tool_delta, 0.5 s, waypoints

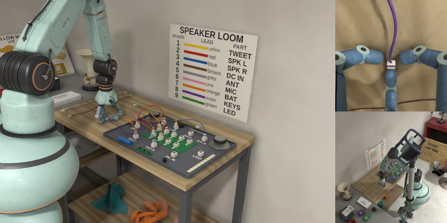R -259 601 1307, -4 100 7, -100 -4 -1, 25, tips 0 -21 133, 18 10 133, -17 10 132. Base. Camera 603, 1 39 92, 100 -2 0

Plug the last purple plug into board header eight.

R500500501500500500489t500506500i495497500m504498501 B500500500
